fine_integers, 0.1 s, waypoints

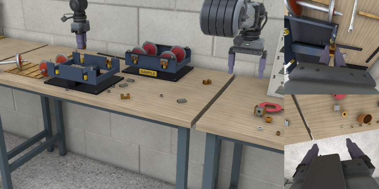R 160 -246 210, 0 0 -100, 0 -100 0, 94. L 363 627 149, 0 -1 -100, 100 2 0, 19. Base. Camera -1078 -502 638, 81 44 -39, 48 -88 0
15990,-24634,21030,-31407,57,-30,9400,36294,62745,14894,21889,22439,-113,1937,0,0,0

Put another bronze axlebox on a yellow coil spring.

15958,-24581,21037,-31360,34,-7,9400,36280,63192,13494,22088,22270,-41,1532,-4,20,1
